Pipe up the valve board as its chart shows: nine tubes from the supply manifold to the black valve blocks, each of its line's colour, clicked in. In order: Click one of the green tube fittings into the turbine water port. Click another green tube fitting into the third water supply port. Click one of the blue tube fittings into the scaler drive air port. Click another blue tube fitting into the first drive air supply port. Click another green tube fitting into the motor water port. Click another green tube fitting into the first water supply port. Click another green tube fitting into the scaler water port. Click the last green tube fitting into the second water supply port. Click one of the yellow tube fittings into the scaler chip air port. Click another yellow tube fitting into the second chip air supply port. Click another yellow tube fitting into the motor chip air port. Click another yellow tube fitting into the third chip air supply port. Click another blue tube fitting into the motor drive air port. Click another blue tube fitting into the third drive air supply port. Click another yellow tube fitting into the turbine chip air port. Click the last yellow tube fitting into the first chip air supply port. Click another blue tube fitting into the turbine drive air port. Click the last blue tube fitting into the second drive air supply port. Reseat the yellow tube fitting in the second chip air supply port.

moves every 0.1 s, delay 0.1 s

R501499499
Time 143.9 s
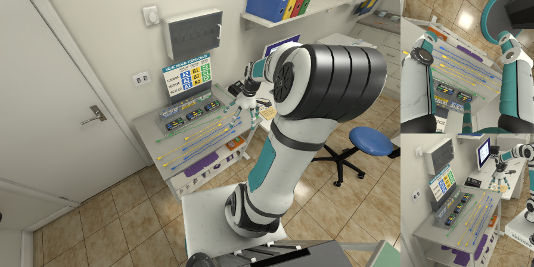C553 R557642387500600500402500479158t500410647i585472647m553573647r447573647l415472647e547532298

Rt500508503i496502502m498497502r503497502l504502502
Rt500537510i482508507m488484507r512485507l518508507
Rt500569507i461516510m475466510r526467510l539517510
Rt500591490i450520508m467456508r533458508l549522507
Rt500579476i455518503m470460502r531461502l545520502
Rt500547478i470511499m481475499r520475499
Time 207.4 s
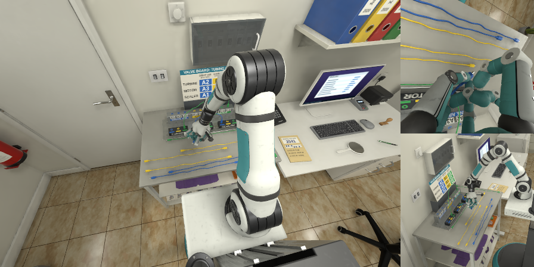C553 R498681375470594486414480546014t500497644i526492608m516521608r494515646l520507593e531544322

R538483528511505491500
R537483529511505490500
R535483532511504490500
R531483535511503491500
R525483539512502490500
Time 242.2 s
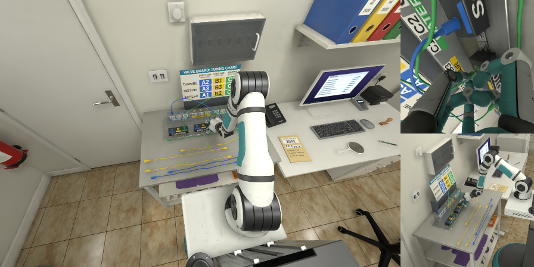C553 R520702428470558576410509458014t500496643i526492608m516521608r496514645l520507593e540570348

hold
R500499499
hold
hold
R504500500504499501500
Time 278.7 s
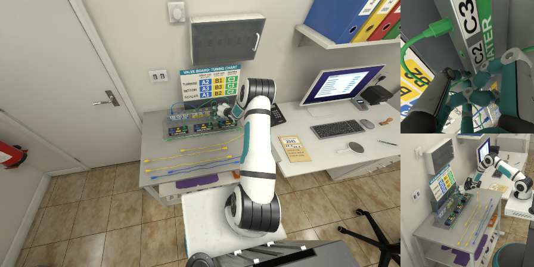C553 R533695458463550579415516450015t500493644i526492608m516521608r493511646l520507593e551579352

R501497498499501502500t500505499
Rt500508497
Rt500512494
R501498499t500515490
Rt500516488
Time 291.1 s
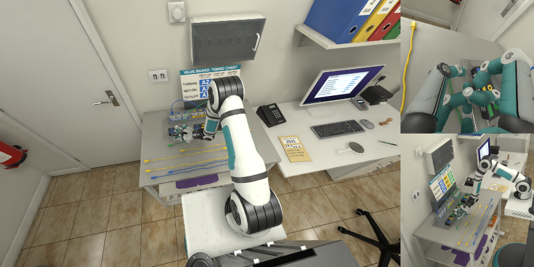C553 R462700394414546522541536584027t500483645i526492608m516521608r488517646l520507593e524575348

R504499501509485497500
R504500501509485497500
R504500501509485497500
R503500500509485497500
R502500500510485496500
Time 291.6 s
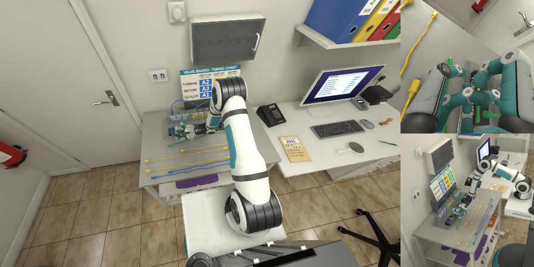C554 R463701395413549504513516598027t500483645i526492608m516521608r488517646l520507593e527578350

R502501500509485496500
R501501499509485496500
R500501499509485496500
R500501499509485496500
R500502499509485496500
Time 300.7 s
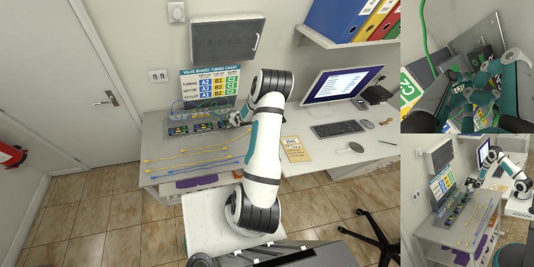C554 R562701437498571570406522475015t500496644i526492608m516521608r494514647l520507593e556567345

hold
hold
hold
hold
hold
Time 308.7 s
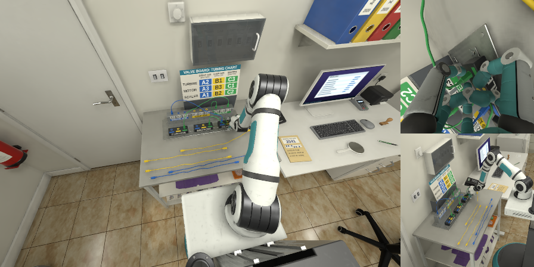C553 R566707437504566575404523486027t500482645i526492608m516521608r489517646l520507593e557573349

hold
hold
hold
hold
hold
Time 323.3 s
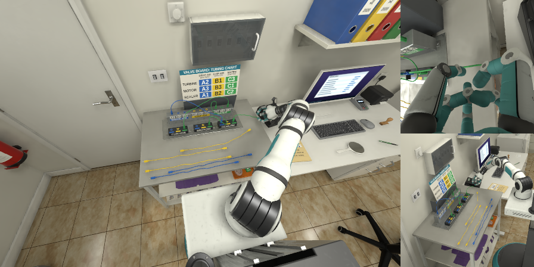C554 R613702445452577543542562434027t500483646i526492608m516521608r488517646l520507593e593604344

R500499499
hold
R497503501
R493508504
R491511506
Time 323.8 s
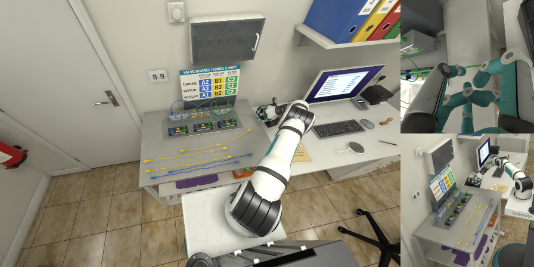C553 R612703446452577543542563434027t500483646i526492608m516521608r488517646l520507593e592606345

R492511506
R492510505
R492510505
R492510506
R492511505
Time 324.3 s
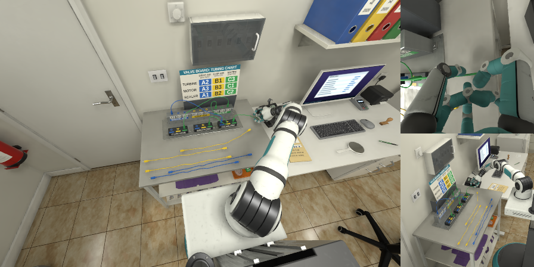C554 R608709449452577543542563434027t500483646i526492608m516521608r488517646l520507593e591611347

R494506503
hold
hold
hold
hold
hold
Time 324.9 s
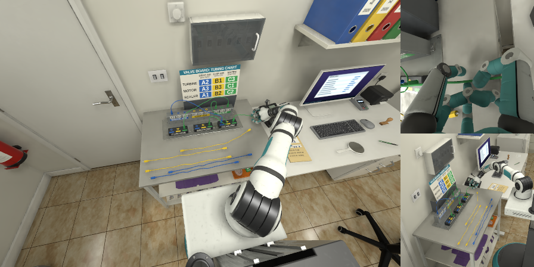C554 R606713451452577543542563434027t500483646i526492608m516521608r488517646l520507593e589615348

hold
R498498498
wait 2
R499499499
hold
Rt500514498r505493500
Rr507489496
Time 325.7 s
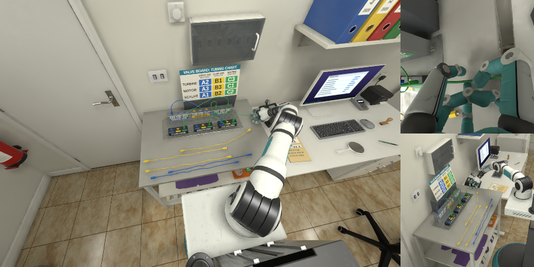C554 R606713451452577543542563434027t500483646i526492608m516521608r488517647l520507593e589614348

Rt500511498r508488495
Rr509487492
Rr508488492
hold
hold
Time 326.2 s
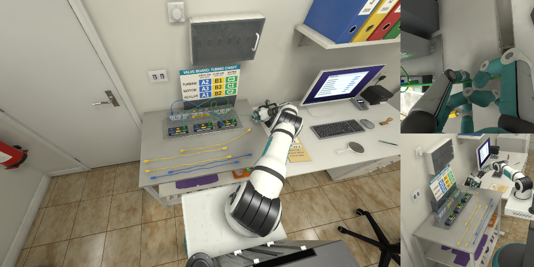C554 R606713451452577543542563434010t500493646i526492608m516521608r497504642l520507593e589614348

hold
Rr505493495
hold
hold
hold
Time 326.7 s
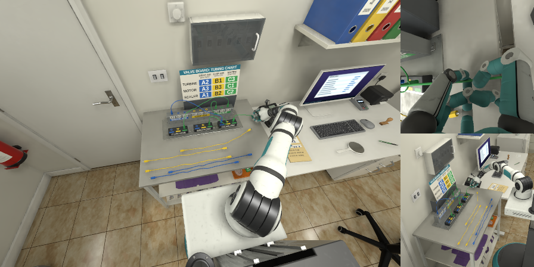C554 R606713451452577543542563434010t500492646i526492608m516521608r498503642l520507593e589614348

R500488498500501500500t500504498
R501476497499502500500
R502465495499505500500
R502460494498507501500
R503453493498509501500
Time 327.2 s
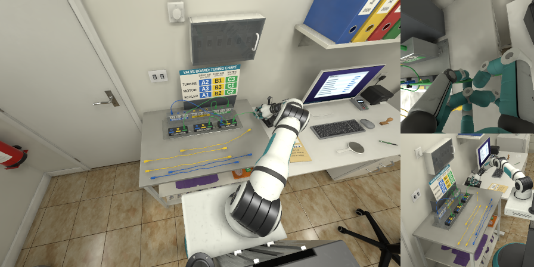C554 R607699449455577545536562430010t500492646i526492608m516521608r498503642l520507593e589599346

R504449491498511501500
R505447489498512501500
R505448487499512501500
R506448486499513501500
R507448483499514501500
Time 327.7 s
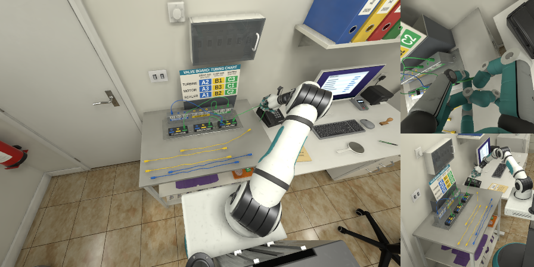C554 R610672444465577553518561423009t500493646i526492608m516521608r498503642l520507593e585572336

R507450478500515502500
R508452474500516502500
R508458467499517503500
R506467460499517505500
R502477456498517506500
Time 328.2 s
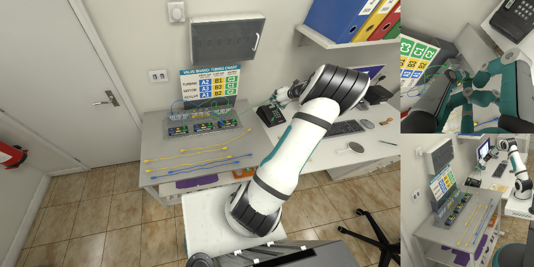C554 R614649428478576561490560421009t500493646i526492608m516521608r498504642l520507593e577549319

R498486454496517506500
R492494453496517507500
R486499453496516508500
R481502454495515508500
R477504455495515508500
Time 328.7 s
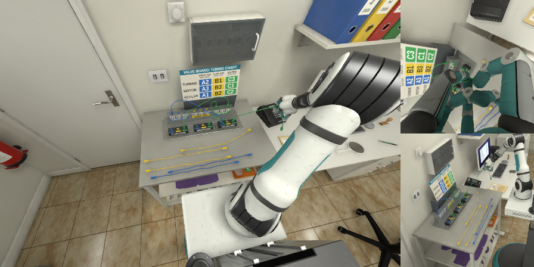C553 R610646406487578561460552425009t500493646i526492608m516521608r499503642l520507593e569538305

R472507456496515509500
R468509458496515509500
R464510462495513508500
R461510466496512508500
R459511470496511508500
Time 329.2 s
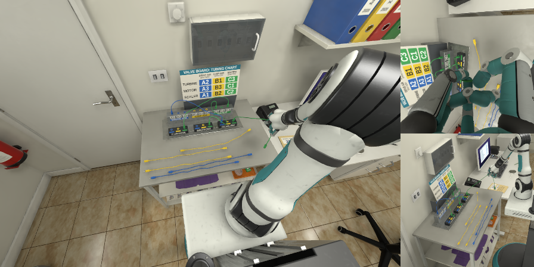C553 R594651384491581558433538436009t500492646i526492608m516521608r499503642l520507593e557530290

R457512473496509508500
R455512476496507508500
R458511481496505508500
R475506490497503505500
R493501497
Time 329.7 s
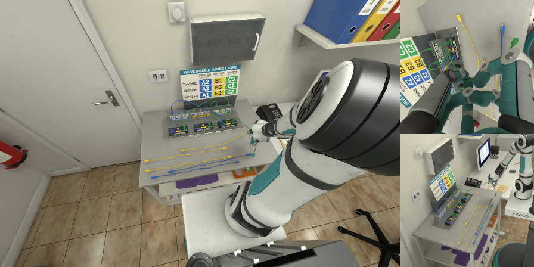C553 R571658371488584553419523445009t500492647i526492608m516521608r499503642l520507593e547528279

hold
hold
hold
R492503501500498501500
R483507504499496501500
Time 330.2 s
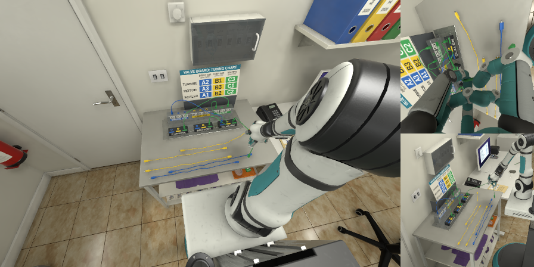C553 R570658371487584553420523445009t500492646i526492608m516521608r500502641l520507593e547528279

R475510507497495502500
R469512509497496503500
R464515511496497503500
R460516512496497503500
R457517512496498504500
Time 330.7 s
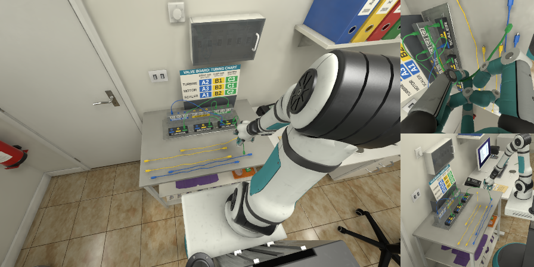C553 R550666376479586546423515437009t500492646i526492608m516521608r501502641l520507593e548530290

R457518512496499504500
R457517512496500504500
R457517512496501504500
R457517511496502504500
R457517511496503504500
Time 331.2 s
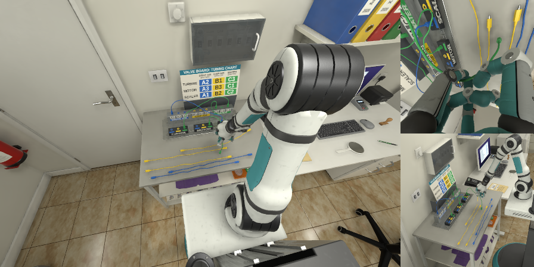C553 R528676382474588539422505437009t500492647i526492608m516521608r501502640l520507593e545533303

R458516511497504504500
R458517511497505504500
R458518511496505504500
R458519511496505505500
R459520511497506505500
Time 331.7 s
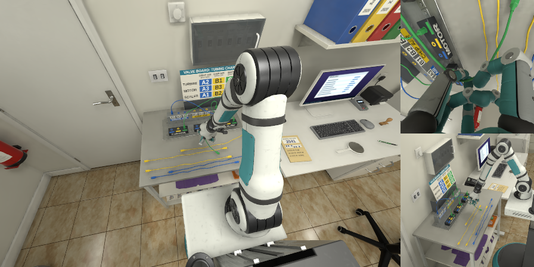C553 R504686388472590534417495444009t500491647i526492608m516521608r501502640l520507593e534540317

R460521510497506505500
R462523510497506505500
R465526509497505504500
R472528507497505503500
R479527506497505503500
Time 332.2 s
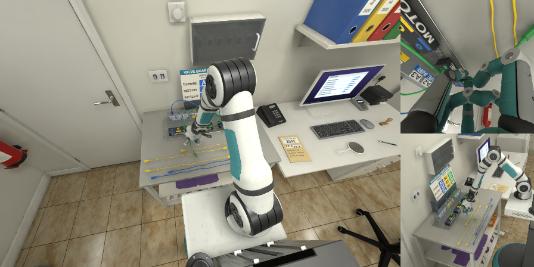C553 R483701393468589532412485454009t500491647i526492608m516521608r501502640l520507593e521552329

R486524504497504503500
R492522502498503502500
R497518501498502500500
R499513500
R500506500
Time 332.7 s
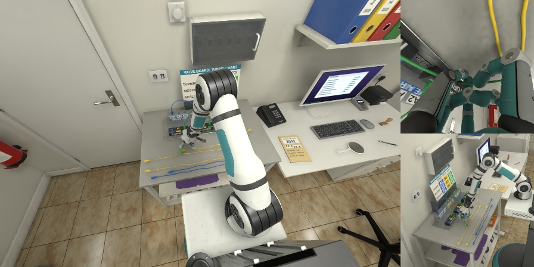C553 R477713395468590529410481461009t500491647i526492608m516521608r501502640l520507593e515564337

R501501499
hold
hold
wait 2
R502499500
hold
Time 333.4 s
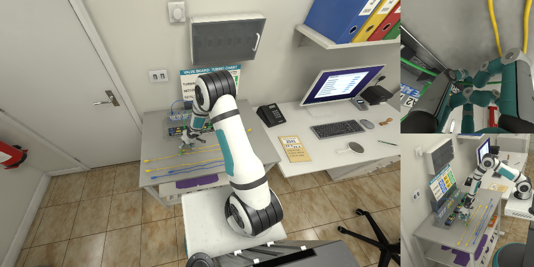C553 R476715395468590529410481461009t500491647i526492608m516521608r501502640l520507593e514565338

hold
R502499499
hold
hold
Rt500493500r492508506
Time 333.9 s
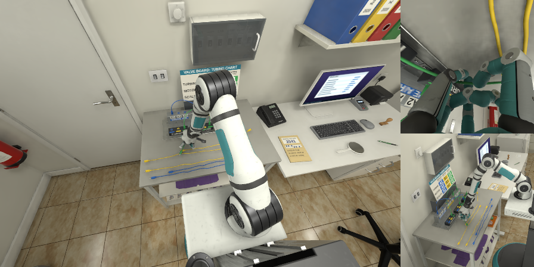C553 R477715395468590529410481461009t500491647i526492608m516521608r501502640l520507593e514565338

Rt500489501r491508504
Rt500491500
Rt500498498r493509503
Rr494508503
hold
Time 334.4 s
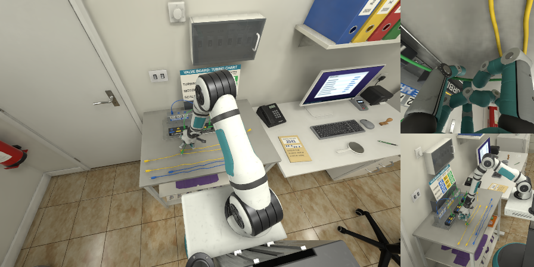C553 R477715395468590529410481461023t500483646i526492608m516521608r492512645l520507593e514565338

hold
Rt500499501
hold
hold
hold
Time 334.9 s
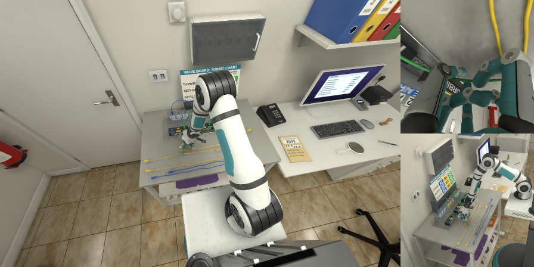C553 R477715395468590529410481461026t500483646i526492608m516521608r488516647l520507593e514565338

Rt500507500r504494500
Rt500513498r508489495
Rr509488494
Rt500507499r509487492
Rr508489493
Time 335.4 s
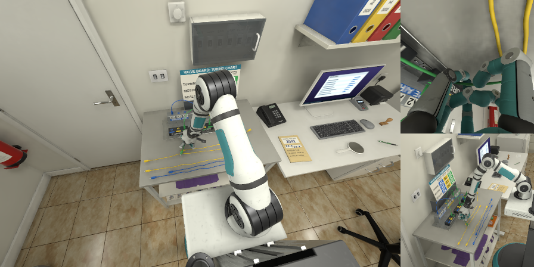C553 R477715395468590529410481461011t500494645i526492608m516521608r495507643l520507593e514565338

Rt500502499
hold
hold
hold
R499493500500502501500
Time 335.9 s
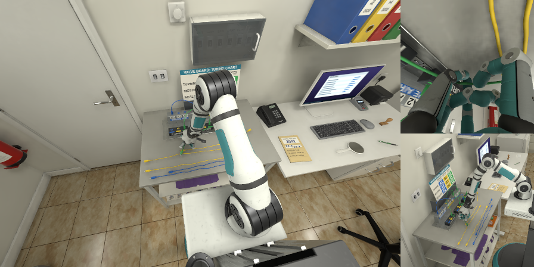C553 R477715395468590529410481461010t500493646i526492608m516521608r498504642l520507593e514565338

R497487500500504501500
R495489499498509500500
R494493499497514499500
R494496500497517499500
R495498500497517499500
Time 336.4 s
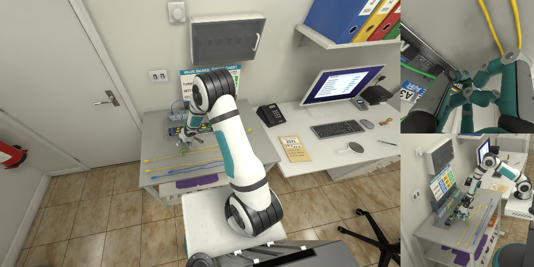C553 R474710395474591531405480477010t500493646i526492608m516521608r498504642l520507593e513562335

R496498500498514499500
R497499499499510500500
hold
R501499498500501500500
R501499499
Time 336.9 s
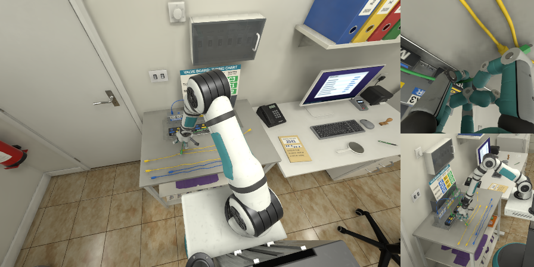C553 R473710395480592533402480496010t500493646i526492608m516521608r498504642l520507593e509562333

hold
hold
hold
R497501499500502500500
R494503499500504499500
R494502499500507499500
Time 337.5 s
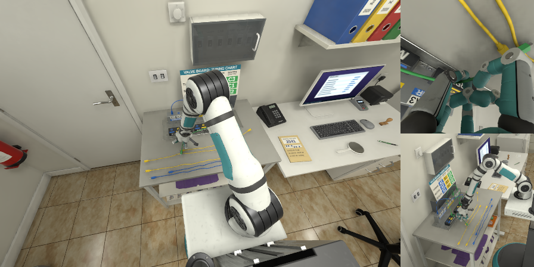C553 R471711395481593533402481498010t500493646i526492608m516521608r498504642l520507593e508563333

R496500499501509499500
R498500498502510499500
R499501499503512499500
R498501499503512500500
R498501498503512501500
